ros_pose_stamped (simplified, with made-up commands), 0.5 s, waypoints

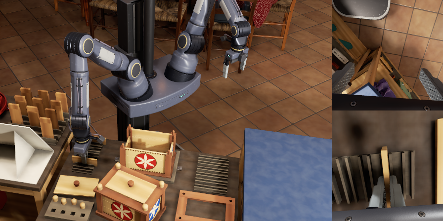R 197 -525 34, 0 0 -100, 66 -75 0, 7. L 332 239 282, 0 0 -100, 0 100 0, 110. Base. Camera 1396 -1118 1350, -59 52 -62, 63 77 4
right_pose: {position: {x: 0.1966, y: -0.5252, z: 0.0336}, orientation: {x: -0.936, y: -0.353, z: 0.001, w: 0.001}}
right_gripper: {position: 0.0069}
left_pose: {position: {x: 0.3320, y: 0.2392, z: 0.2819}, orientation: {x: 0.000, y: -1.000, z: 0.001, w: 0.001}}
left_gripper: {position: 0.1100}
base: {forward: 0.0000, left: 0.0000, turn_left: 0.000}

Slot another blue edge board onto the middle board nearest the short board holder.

right_pose: {position: {x: 0.1984, y: -0.5224, z: 0.0785}, orientation: {x: -0.931, y: -0.365, z: 0.001, w: 0.001}}
right_gripper: {position: 0.0000}
left_pose: {position: {x: 0.3320, y: 0.2393, z: 0.2819}, orientation: {x: 0.000, y: -1.000, z: 0.001, w: 0.001}}
